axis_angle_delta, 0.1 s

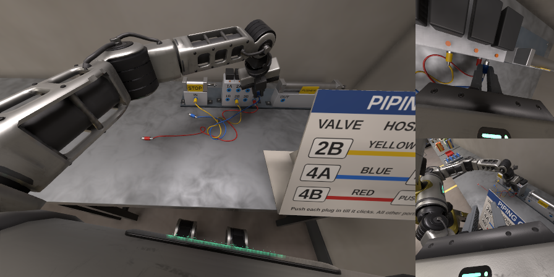R 254 -335 402, 30 83 -47, 94 -34 0, 28. L 572 -112 94, 33 -29 -90, 10 -94 34, 11. Base. Head 8 53. Camera 112 11 403, 59 8 -80, 14 -99 0

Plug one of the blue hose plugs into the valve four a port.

right position: 0.1 0.0 0.0; rotation: 0.27 0.96 0.04 0.1
left position: 1.2 0.2 0.0; rotation: -0.11 -0.90 0.41 0.7; gripper: 0.0
base: 0.0 0.0 0.0
